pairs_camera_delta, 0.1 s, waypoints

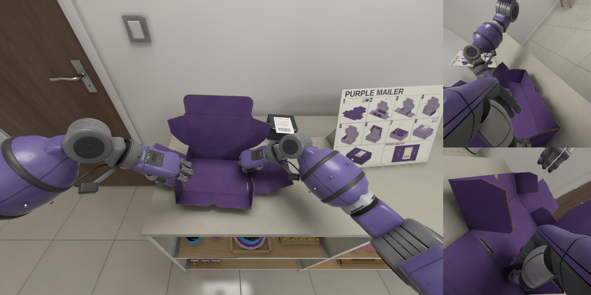R 101 83 617, 0 40 92, -100 -1 1, 0, tips 17 40 124, 21 52 126, 4 52 125, -12 51 121. L -138 94 459, 1 49 87, -100 0 1, 45, tips 15 -17 124, 21 -76 125, 4 -77 125, -13 -77 122. Base. Head 0 46. Camera 522, 0 -70 -72

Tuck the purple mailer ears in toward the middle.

R: position x=+2 y=+5 z=+3 rotation rx=-0.7 ry=+0.2 rz=+0.1 thumb thumb_x=+6 thumb_y=+28 thumb_z=-14 index index_x=-2 index_y=-19 index_z=-8 middle middle_x=+1 middle_y=-5 middle_z=-2 ring ring_x=+1 ring_y=-5 ring_z=-2 | L: position x=+0 y=+7 z=+21 rotation rx=-0.1 ry=-0.2 rz=-0.1 grip=-6 thumb thumb_x=+0 thumb_y=-3 thumb_z=+0 index index_x=+0 index_y=+1 index_z=+0 middle middle_x=+0 middle_y=+2 middle_z=+0 ring ring_x=+0 ring_y=+1 ring_z=+0 | base forward=+0 left=+0 turn_left=+0.0 | head pan=-1.0 tilt=-0.5
